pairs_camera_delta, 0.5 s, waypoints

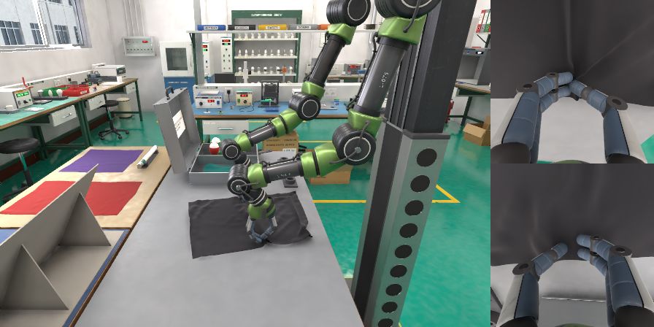R 9 144 1254, 0 92 39, -98 8 -17, 14, tips 0 -16 144, 12 15 146, -12 15 146. L 54 251 1000, 0 92 39, 99 -5 12, 0, tips 0 5 139, 12 -8 143, -12 -8 143. Base. Camera 634, -1 -92 -39

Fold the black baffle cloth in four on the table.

R: position x=+0 y=+1 z=+1 rotation rx=+0.0 ry=-0.5 rz=-0.3 grip=-14 thumb thumb_x=+0 thumb_y=+27 thumb_z=-13 index index_x=+0 index_y=-22 index_z=-9 middle middle_x=+0 middle_y=-23 middle_z=-9 | L: position x=+0 y=+1 z=+0 rotation rx=+0.0 ry=-0.2 rz=-0.2 thumb thumb_x=+0 thumb_y=-15 thumb_z=-8 index index_x=+0 index_y=+15 index_z=-6 middle middle_x=+0 middle_y=+16 middle_z=-7 | base forward=+0 left=+0 turn_left=+0.0
